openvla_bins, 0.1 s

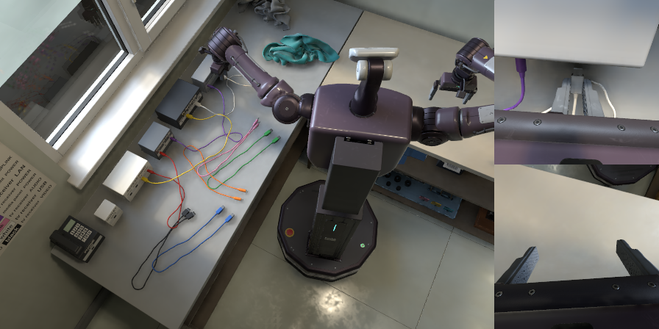R 751 -247 1519, 8 43 90, -98 -15 16, 110. L -107 -411 1879, 7 41 91, 49 -81 33, 16. Base. Camera 1561, -8 -42 -90

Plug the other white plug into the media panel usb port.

128 128 128 128 128 128 255 127 127 128 128 128 128 0 128 128 128
